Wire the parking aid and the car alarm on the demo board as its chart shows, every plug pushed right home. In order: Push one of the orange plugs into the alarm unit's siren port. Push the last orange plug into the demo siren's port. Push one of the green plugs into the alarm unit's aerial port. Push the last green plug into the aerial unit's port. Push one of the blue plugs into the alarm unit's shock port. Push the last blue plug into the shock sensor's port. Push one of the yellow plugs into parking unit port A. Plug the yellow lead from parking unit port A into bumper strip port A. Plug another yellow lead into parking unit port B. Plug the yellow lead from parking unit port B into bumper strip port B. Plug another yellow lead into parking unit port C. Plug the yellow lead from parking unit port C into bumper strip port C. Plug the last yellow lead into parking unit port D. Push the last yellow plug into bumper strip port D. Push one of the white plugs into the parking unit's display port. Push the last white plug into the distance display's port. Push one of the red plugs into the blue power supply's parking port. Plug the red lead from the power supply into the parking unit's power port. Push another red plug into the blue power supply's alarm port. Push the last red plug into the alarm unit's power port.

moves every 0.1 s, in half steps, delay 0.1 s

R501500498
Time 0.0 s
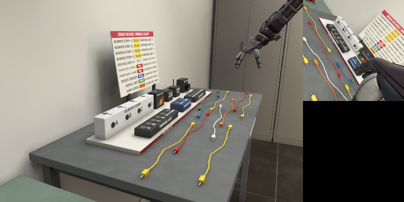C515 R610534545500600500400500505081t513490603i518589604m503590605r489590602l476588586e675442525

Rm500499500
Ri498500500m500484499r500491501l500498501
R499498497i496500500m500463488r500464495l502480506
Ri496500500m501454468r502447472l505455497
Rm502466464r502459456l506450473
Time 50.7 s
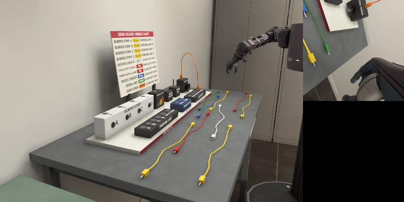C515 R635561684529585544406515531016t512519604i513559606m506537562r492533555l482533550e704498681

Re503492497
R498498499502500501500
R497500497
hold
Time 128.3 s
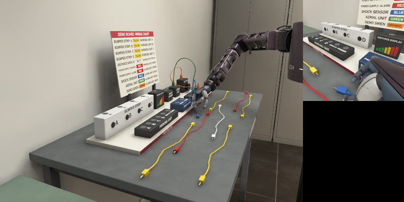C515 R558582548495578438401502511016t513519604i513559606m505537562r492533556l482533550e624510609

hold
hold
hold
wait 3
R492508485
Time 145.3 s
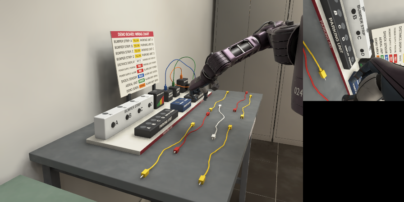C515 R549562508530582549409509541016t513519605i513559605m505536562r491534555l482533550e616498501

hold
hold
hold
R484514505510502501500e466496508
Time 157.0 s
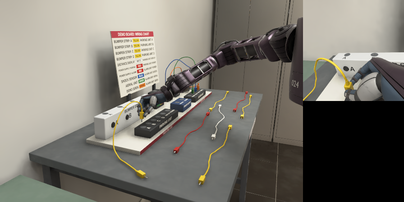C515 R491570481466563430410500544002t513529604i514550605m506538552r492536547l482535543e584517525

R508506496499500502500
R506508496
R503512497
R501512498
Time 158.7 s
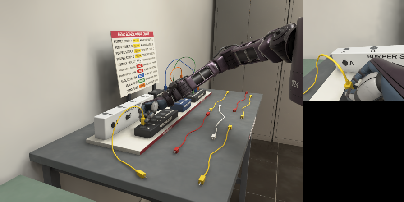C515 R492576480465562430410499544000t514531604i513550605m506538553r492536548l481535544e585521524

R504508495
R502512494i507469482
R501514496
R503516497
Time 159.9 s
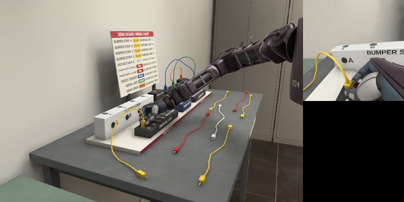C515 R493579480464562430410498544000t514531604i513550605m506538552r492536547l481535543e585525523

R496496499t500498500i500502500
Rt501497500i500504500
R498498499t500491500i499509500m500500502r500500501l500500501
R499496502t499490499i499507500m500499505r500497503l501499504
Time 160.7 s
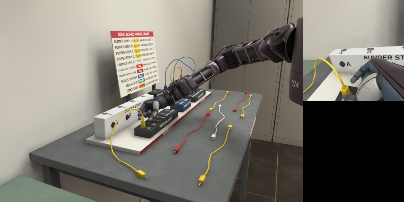C515 R493575483464562430410498544016t513519604i513559605m506537558r492534551l482533546e586521525

R508458513508492502500m499500503
R510464508513488506500r500500501
R510466503517484512500m500500501r500500501l500501501
R513474494520482515500
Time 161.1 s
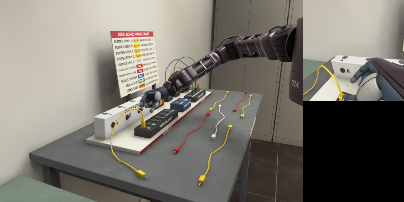C515 R495566486467566432407492537015t513520604i513559605m505536562r492533555l483532549e588512527

R516478484522482516500
R516482478523480514500
R516486476521480513500
R517490474522480511500
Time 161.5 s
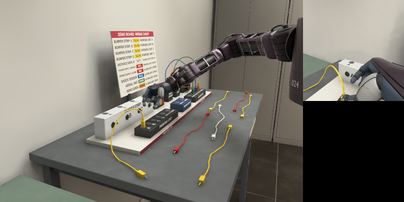C515 R498562484469573439405478522015t513520604i513559605m505536562r492533555l482533550e591509527

R518494472523482512500
R518494470524482510500
R518496470527484509500
R516496470530486506500
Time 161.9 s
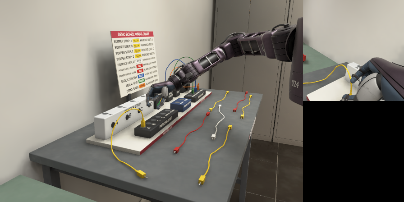C515 R502561479470580448405468505015t513520604i513559605m505536562r492533555l482533550e592508528

R516498471532488500500
R511498474530488493500
R509498480527488488500
R506498481526488485500
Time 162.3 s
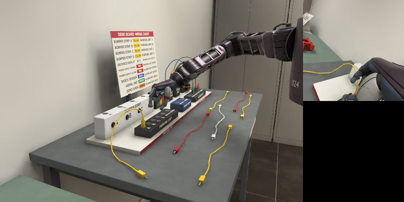C515 R504561474475590464405470490015t513520604i513559605m505536562r492533555l482533550e591508528

R506498481522488484500
R508500482513482481500
R508500482503478478500
R506500481497476478500e475490494
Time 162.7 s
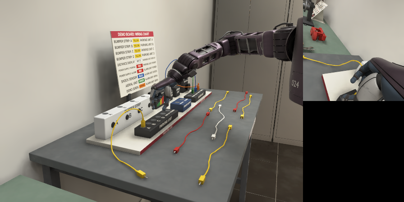C515 R506561471491596473404484476015t513520604i513559605m505536562r492533555l482533550e587507527

R506500481497476478500e471490493
R506500481497476478500e469492492
R509500478494474479500
R518500464485476480500
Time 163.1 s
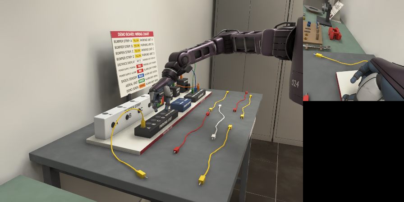C515 R508561468508595471407497463015t513520604i513559605m505536562r492533555l482533550e581506525

R530502447479478481500
R537502438476478482500
R537502438476478484500
R535504438476478484500
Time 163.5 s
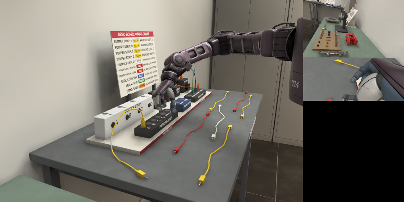C515 R514561459526589462415503448015t513520604i513559605m505536562r492533555l482533550e576507523

R531504443478480484500
R520502464485488489500
hold
R503500497
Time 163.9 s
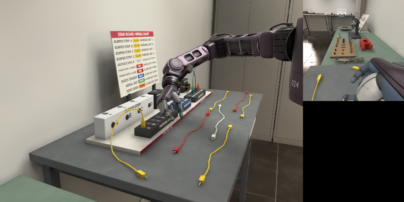C515 R520562448541579454423503436015t513520604i513559605m505536562r492533555l482533550e572510521

hold
hold
hold
B501501500
B504507500
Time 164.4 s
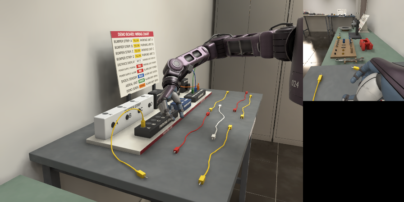C515 R520562448541579454423503436015t513520604i513559605m505536562r492533555l482533550e572510521

B511519500
B518532500
B524542500
R496500492 B527548500
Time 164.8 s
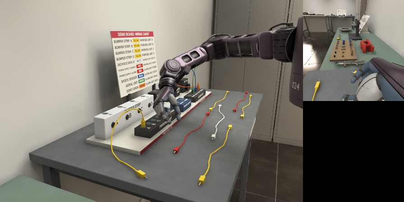C515 R516562438541579454423502436015t513520604i513559605m505536562r492533555l482533550e568510513

B527548500
B525545500
B520535500
B514524500
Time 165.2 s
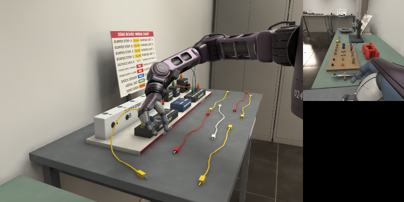C515 R505562416541579454423503436015t513520604i513559605m505536562r492533555l482533550e558510491

B507511500
hold
hold
hold
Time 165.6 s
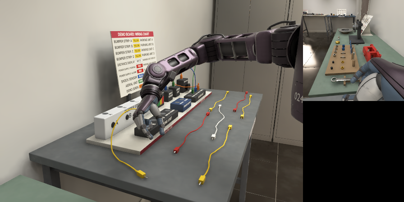C515 R503562412541579454423503436015t513520604i513559605m505536562r492533555l482533550e555510485

hold
hold
hold
hold
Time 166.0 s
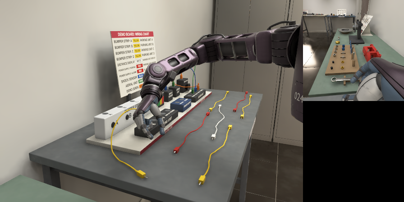C515 R503562412541579454423503436015t513520604i513559605m505536562r492533555l482533550e555510485

R479512512
R456528524
R444546530
R445560528
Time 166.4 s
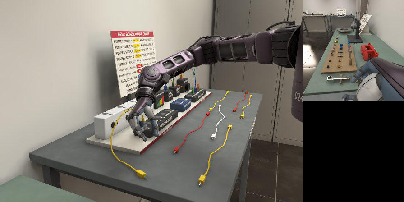C515 R497565416541579454423503436015t513520604i513559605m505536562r492533555l482533550e552511483

R462566521
R484568511
R499558504
R504544501
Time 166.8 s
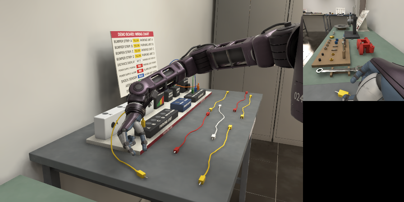C515 R491579420541578454423503436015t513520604i513559605m505536562r492533555l482533550e546519478

R502522501
hold
R501500498
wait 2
R504506482500498500500
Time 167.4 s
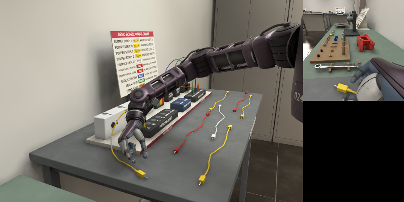C515 R491584420541579454423503436015t513520604i513559605m505536562r492533555l482533550e546522477

R506516468500496500500e489502490
R506526462500494500500
R504530470
R504530482500498500500
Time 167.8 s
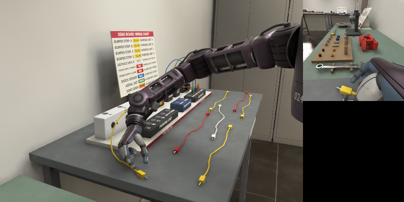C515 R491587415542579455425502434015t513520604i513559605m505536562r492533555l482533550e543523475

R502522492
R503512497
hold
hold
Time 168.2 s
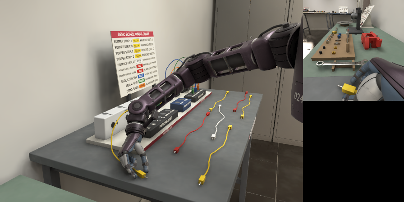C515 R492591413543579455425503434015t513520604i513559605m505536562r492533555l482533550e542526473

hold
Rt500505500i500496500
hold
Ri500496500
Rt500504500i500496500
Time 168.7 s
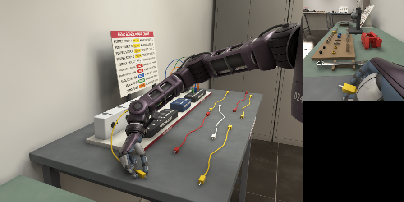C515 R492592413542579455425502434010t513523604i513556605m505536562r492533555l482533550e542526473

Ri500496500
Rt500504500i500496500
Rt499504500i500495500
Rt499504500i500495500
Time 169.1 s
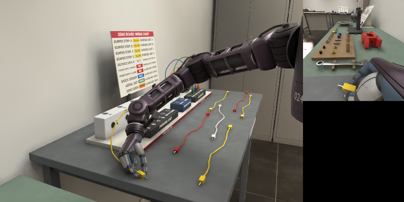C515 R492592413542579455425502434004t513527604i513551605m505536562r492533555l482533550e542526473

Rt500502499i500497499
Rt501507497i501493497m500500498r500501499l500500499
Rt501512496i502489496m500500497r500500497l500500498
Ri502489496
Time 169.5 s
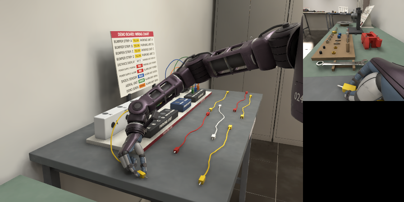C515 R492592413542579455425502434003t513528604i513550605m505537562r492534555l482533549e542526473

Rm500500497r500500498l501500498
Ri502489496r500500498l501501498
Rm500500497r500500498
Rt502511496r500500498l500500498
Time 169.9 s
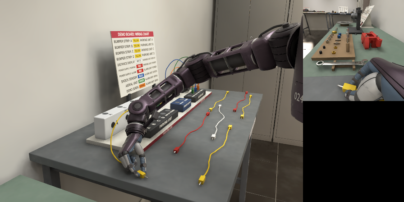C515 R492592413542579455425502434002t513529604i514549605m506537558r492534552l483533547e542526473

hold
R501496498m500500498r499500498l500500498
R501478498502500501500
R503456499504502501500
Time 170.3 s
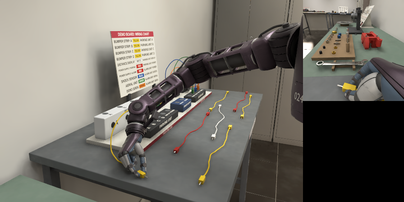C515 R492592413542579455425502434002t513529604i514549605m506537556r492534550l483533545e542526473

R504434499515504507500m500501498r500501499l500501499
R504422501526508511500
R503418511533512515500e517420526
R501420523533512515500e520422523
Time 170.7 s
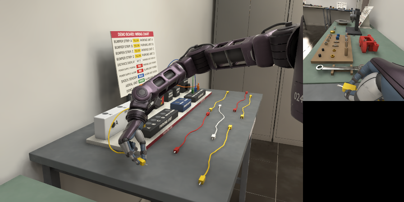C515 R492580414538584462423506437002t513529604i514549605m506538553r492534548l482534543e544516477

R501428536533512515500t501511497r500501499l500501499e526438523
R500438546534510513500
R497444554534510513500
R497448560535512514500
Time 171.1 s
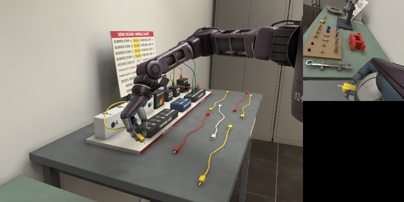C515 R491565421525595481417511445002t513529604i514549605m506538553r492535547l482535542e550503482

R497452562535512514500
R497456562534510513500
R492460563534510513500
R485462565535510514500
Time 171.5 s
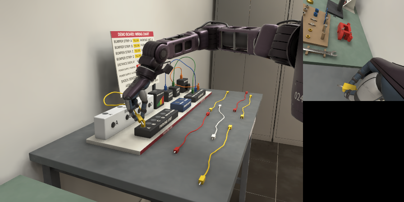C515 R490556435515599502411514456002t513529604i514549605m506538553r492535547l482535542e556499486

R478466562535512514500
R471470562535512514500
R466476560535510514500
R457482560535510516500
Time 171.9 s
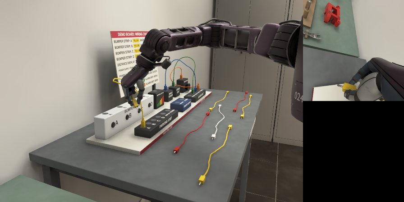C515 R486548450506596526407515467002t513529604i514549605m506538553r492535547l482535542e558498486

R450488555535510516500e478490489
R447494552535512514500e471488484
R441496550535512514500e466490481
R440502550535510516500e461498477
